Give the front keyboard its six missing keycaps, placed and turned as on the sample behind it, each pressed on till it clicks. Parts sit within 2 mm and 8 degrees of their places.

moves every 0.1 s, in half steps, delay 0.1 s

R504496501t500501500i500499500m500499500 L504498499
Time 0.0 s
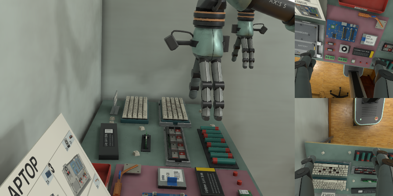C515 R586550594500600500512500401126t500425646i512574647m488574647e641461644 L527547430500600500488500599126t500575645i512426647m488426647e604504439

R502500499498502501500t500509500i500491500m500491500e506508500 L506502500501500502500
R497506499497504503500t500512500i500488500m500488500e515530501 L513510500500500506500
R495518497491506505500t500511499i500489499m500489499e532578502 L530520501498500513500
R491530492487506506500t500508499i500490499m500490499e546616493 L547526503497500518500
R488532489487506506500t500506500i500489500m500489500 L561524507499500521500
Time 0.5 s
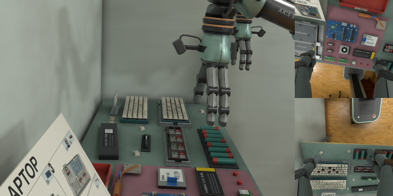C515 R584554593497600494508494401102t500439645i512559647m488559647e647476644 L532551431491600499488500599126t500575645i512426647m488426647e613515440

R485530486491502503500t500506500i500488500m500488500 L574518507499500521500
R480526485t500506500i500488500m500488500 L578512506497500522500
R473528482501496502500t500507500i500488500m500488500 L571502506497500518500
R463534478501494502500t500508500i500488500m500488500 L567496505499500515500
R453540473503492501500t500509500i500488500m500488500 L554494503499500511500
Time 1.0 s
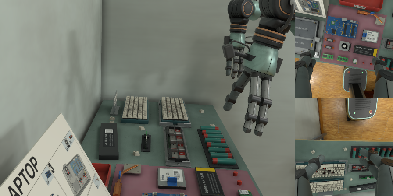C515 R578562590496599489509489401078t500448646i512543647m488543647e652505632 L549553433474597497488500599126t500575645i512426647m488426647e632531443

R446546469504488501500t500509500i500488500m500488500 L536496501500500506500
R438552466504484501500t500509500i500488500m500488500 L519498500499500504500
R431556462506482500500t500509500i500488500m500488500 L508498499
R426556461508482499500t500512500i500488500m500488500
R424556462511480501500t500512500i500490500m500490500
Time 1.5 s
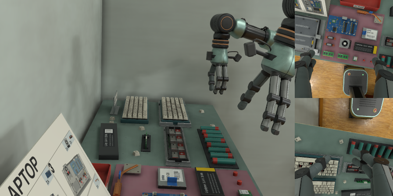C515 R559577580498600492523493403042t500464646i512523647m488523647e638533595 L555553434469595496488500599126t500575645i512426647m488426647e642536444

R427554463511480501500t500512500i500495500m500495500
R429552464509480501500t500512500i500496500m500496500
R443542473508484499500t500507500i500499500m500499500
R463526483506490500500t500507498i500492498m500492498
R479514492503494501500t500503500i500499500m500499500
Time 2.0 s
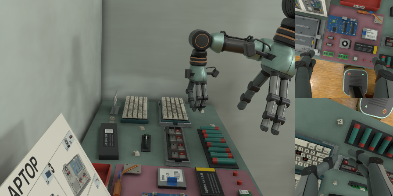C515 R543589572501600499538499408021t500478646i512517647m488517647e623533578 L555553433469595496488500599126t500575645i512426647m488426647e642536444

Rt500506498i500496499m500496499 L504498501
R501500502501500502500t500513496i500492497m500492497
R503498501t500501500i500501500m500501500
Rt500497502i500505501m500505501
hold
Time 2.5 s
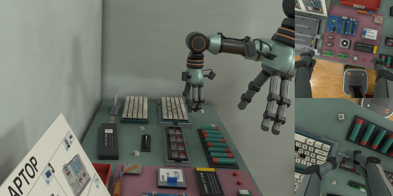C515 R541591572500600500540500408011t500485644i512513645m488513645e621532576 L555553434469595496488500599126t500575645i512426647m488426647e642536444

hold
R504496499
R504496501
hold
hold
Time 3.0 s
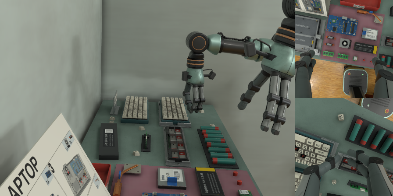C515 R541590572500600500540500408016t500483645i512516646m488516646e621532576 L555553434469595496488500599126t500575645i512426647m488426647e642536444

R502498499
hold
B507502498
B518504496
B531507493
B541509490
B549511488
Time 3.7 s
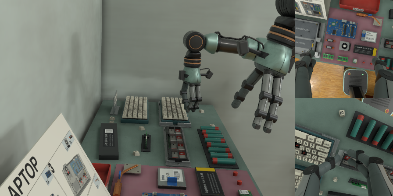C515 R536590572499600500539500408016t500483645i512516646m488516646e615532574 L549552433468595496489500599126t500575645i512426647m488426647e635536442

B555513486
B556513486
B553512487
B549511488
B542510489
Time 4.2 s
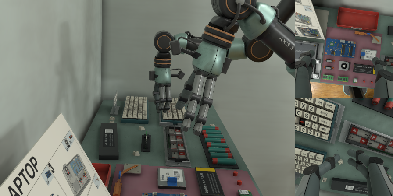C515 R508591569500600500534500406016t500483645i512516646m488516646e586532567 L513553430469595498495500600126t500575645i512426647m488426647e599536434

B531507492
B519504495
hold
hold
hold
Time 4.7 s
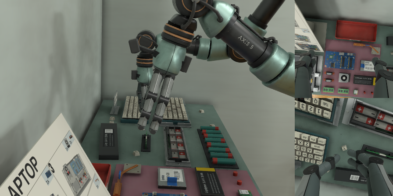C515 R498591568500600500532500405016t500483645i512516646m488516646e579532566 L500553429469595499497500600126t500575645i512426647m488426647e589536432

hold
hold
hold
hold
hold
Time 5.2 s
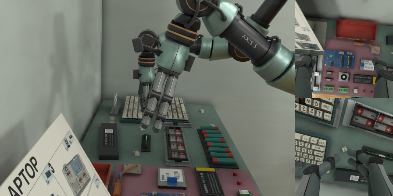C515 R498591569500600500532500405016t500483645i512516646m488516646e578532565 L501553429469595499497500600126t500575645i512426647m488426647e588536432

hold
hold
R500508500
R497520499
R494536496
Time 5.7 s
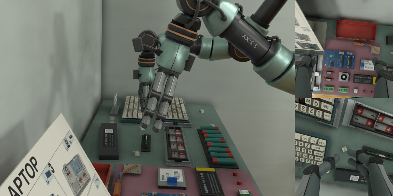C515 R498592569500600500532500405016t500483645i512516646m488516646e578532565 L501553429469595499497500600126t500575645i512426647m488426647e588536432

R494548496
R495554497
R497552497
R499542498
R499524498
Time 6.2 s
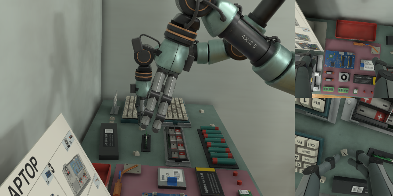C515 R497606568500600500531500405016t500483645i512516646m488516646e574530563 L501553429469595499497500600126t500575645i512426647m488426647e589536432

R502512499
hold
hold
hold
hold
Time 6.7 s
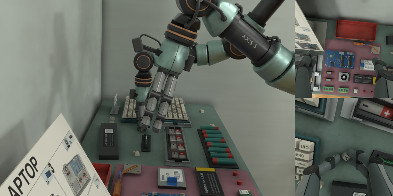C515 R496608568500600500532500405016t500483645i512516646m488516646e574530562 L501553429469595499497500600126t500575645i512426647m488426647e589536432

Rt500499501
R504498499
R504486499
R502468499
R501440502
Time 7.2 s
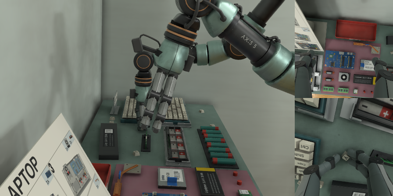C515 R496606568500600500532500405016t500482646i512516646m488516646e575530563 L501553429469595499497500600126t500575645i512426647m488426647e588536432

R503424501
hold
R504496499
R502510499
hold
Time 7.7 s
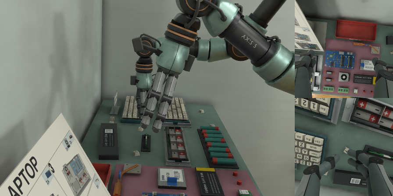C515 R497596568500600500532500405017t500482646i512516646m488516646e576531564 L501553429469595499497500600126t500575645i512426647m488426647e589536432

hold
hold
R504500499500492500500
R501500497500480500500
R500504494500464500500
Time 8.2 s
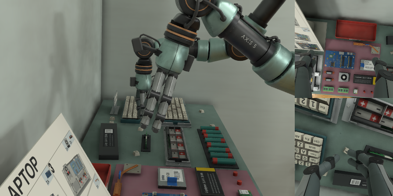C515 R496597568500600500534500406017t500482646i512516646m488516646e576531564 L501553429469595499497500600126t500575645i512426647m488426647e589536432

R499506492500450500500
R499510490500440500500
R499516490501438502500
R499530492501446502500
R501540496500458500500
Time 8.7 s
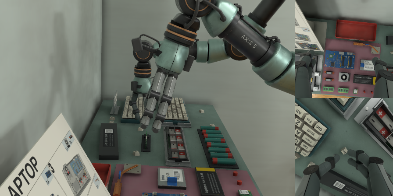C515 R496601565500600500576500435017t500482646i512516646m488516646e575530561 L501553429469595499497500600126t500575645i512426647m488426647e589536432

R501536497500476500500
R501524497
R502510499
hold
R504502499t500499500
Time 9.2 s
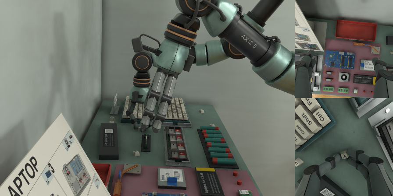C515 R495608565500600500585500447015t500483645i512516646m488516646e573529561 L501553429469595499497500600126t500575645i512426647m488426647e589536432

hold
Rt500504500i500497500m500497500
Ri500496500m500496500
Rt500504500
Rt500505500i500496501m500496501
Rt500506500i500496501m500496501
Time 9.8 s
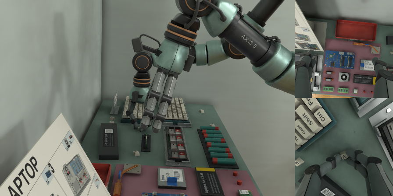C515 R495608565499600501585501447010t500485646i512513646m488512646e573529561 L501553429469595499497500600126t500575645i512426647m488426647e588536432

Rt500504500i500501500m500495500
Rt500501499i500501499m500494499
Rt500504498i500496499m500498499
Rt500508497i500493498m500498498
Ri500493498m500498499
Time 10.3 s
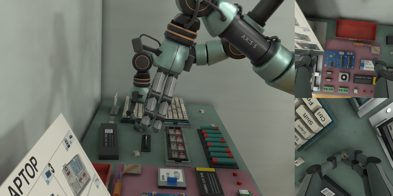C515 R495607565499600501585501447006t500486646i512513647m488507646e573529561 L501553429469595499497500600126t500575645i512426647m488426647e588536432

R506500498
R506490498
R504474501
R507446508500506500500i500493498
R513430521500516500500
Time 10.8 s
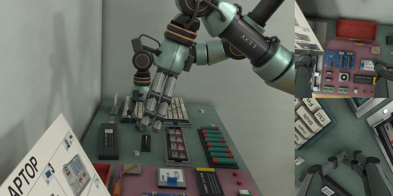C515 R495604565500600500584500446003t500489646i512512647m488505645e575530562 L501553429469595499497500600126t500575645i512426647m488426647e588536432

R529442549500536500500
R541468575499554498500
R548486589497562499500
R548496589498564501500
R551500591500566500500
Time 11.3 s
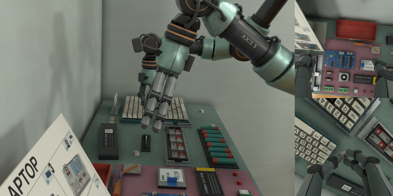C515 R505594582500600500555500416003t500489646i512512647m488505646e586532578 L501553429469595499497500600126t500575645i512426647m488426647e589536432

R548498587500564500500
R548496587500564500500
R550498587499564498500t500505498i500491497m500499499
R547498584499562498500
R541498575502556499500
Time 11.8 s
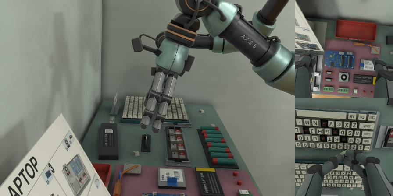C515 R516594604500600499503499400003t500489646i512512647m488505645e595527594 L501553429469595499497500600126t500575645i512426647m488426647e588536432

R533498556502540499500i500493497
R522498535500526500500
R509498514500512500500
hold
hold
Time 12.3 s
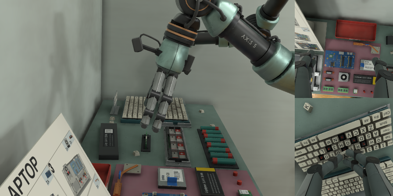C515 R523594618501600499470500405003t500489646i512512647m488505645e600522603 L501553430469595499497500600126t500575645i512426647m488426647e588536432

hold
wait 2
R503496497
hold
R503496497t500504499i500492497
hold
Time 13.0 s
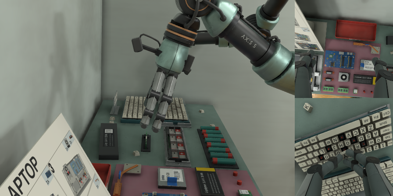C515 R523594617501600499471500404003t500489646i512512647m488505645e600522603 L501553430469595499497500600126t500575645i512426647m488426647e588536432

hold
hold
R501502497500502500500
R501508497
R501516497501502502500
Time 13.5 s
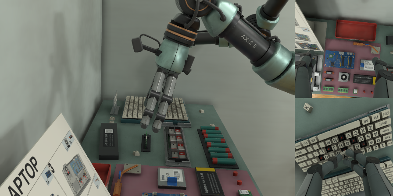C515 R523595617501600499470500405003t500488646i512512647m488505645e600522602 L501553430469595499497500600126t500575645i512426647m488426647e588536432

R504520499501504502500
R506516498
R502510499
hold
hold
